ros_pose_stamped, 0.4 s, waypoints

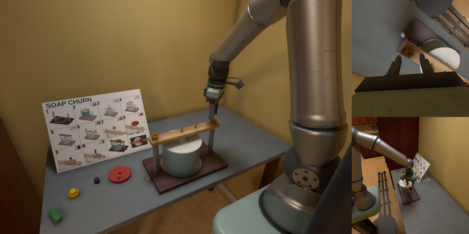R 451 -37 1030, 1 0 -100, -61 79 0, 46. Camera -114 441 1401, 78 -41 -47, -46 -89 1
pose: {position: {x: 0.4506, y: -0.0371, z: 1.0303}, orientation: {x: -0.325, y: 0.946, z: 0.001, w: 0.003}}
gripper: {position: 0.0462}

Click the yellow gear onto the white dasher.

pose: {position: {x: 0.4582, y: 0.0585, z: 1.0646}, orientation: {x: -0.384, y: 0.923, z: 0.002, w: 0.002}}
gripper: {position: 0.0481}
